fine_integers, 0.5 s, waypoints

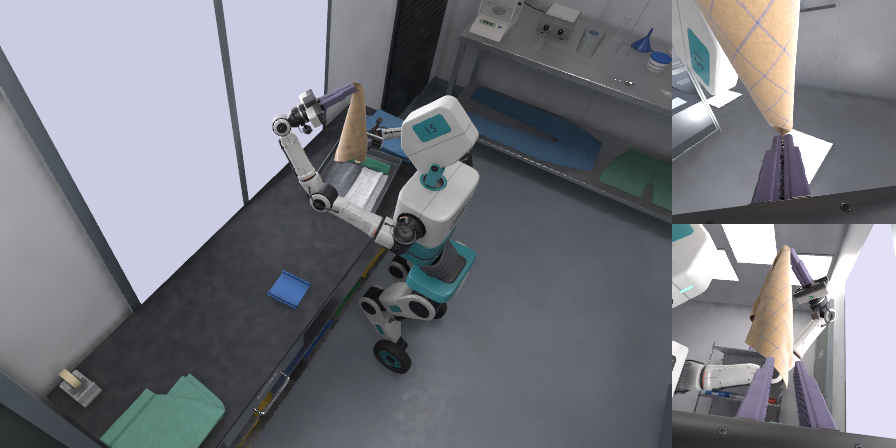R 430 -40 350, -15 86 48, 98 18 0, 27. L 387 121 728, -54 -74 41, 81 -59 0, 2. Base. Camera -290 1231 1639, 33 -53 -78, -81 -58 6
43027,-4009,34997,-7414,-8822,-12488,2718,38697,12143,72768,12412,6263,-19094,218,0,0,0

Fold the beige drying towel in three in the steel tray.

43037,-3595,35440,-6971,-8432,-12539,3018,37446,11959,74123,12855,5735,-19919,0,-6,1,0
